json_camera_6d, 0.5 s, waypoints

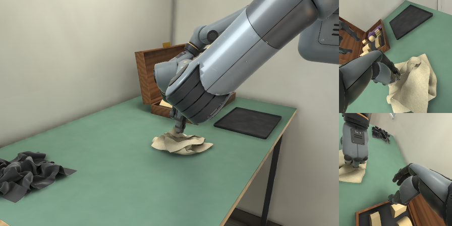R 28 -105 1138, -3 94 35, -96 7 -28, 40, tips 17 19 124, 26 75 125, 6 75 125, -13 40 67. L 35 54 995, -7 96 26, -39 21 -90, 0, tips 16 -41 124, 24 -49 124, 6 -48 125, -14 -42 57. Base. Camera 1224, 4 -94 -34
{"right": {"position": [0.028, -0.105, 1.138], "rotation": [0.283, 0.341, -0.896, -0.959, 0.068, -0.276], "gripper": 0.040, "thumb": [0.017, 0.019, 0.124], "index": [0.026, 0.075, 0.125], "middle": [0.006, 0.075, 0.125], "ring": [-0.013, 0.040, 0.067]}, "left": {"position": [0.035, 0.054, 0.995], "rotation": [0.918, 0.161, -0.362, -0.390, 0.212, -0.896], "gripper": 0.000, "thumb": [0.016, -0.041, 0.124], "index": [0.024, -0.049, 0.124], "middle": [0.006, -0.048, 0.125], "ring": [-0.014, -0.042, 0.057]}, "base": [0.000, 0.000, 0.000]}

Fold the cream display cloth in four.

{"right": {"position": [0.028, -0.105, 1.138], "rotation": [0.283, 0.341, -0.897, -0.959, 0.068, -0.276], "gripper": 0.040, "thumb": [0.017, 0.019, 0.124], "index": [0.026, 0.076, 0.125], "middle": [0.006, 0.075, 0.125], "ring": [-0.013, 0.041, 0.066]}, "left": {"position": [0.037, 0.039, 1.003], "rotation": [0.931, 0.152, -0.333, -0.352, 0.130, -0.927], "gripper": 0.000, "thumb": [0.021, -0.071, 0.109], "index": [0.023, -0.034, 0.118], "middle": [0.006, -0.034, 0.117], "ring": [-0.013, -0.042, 0.056]}, "base": [0.000, 0.000, 0.000]}
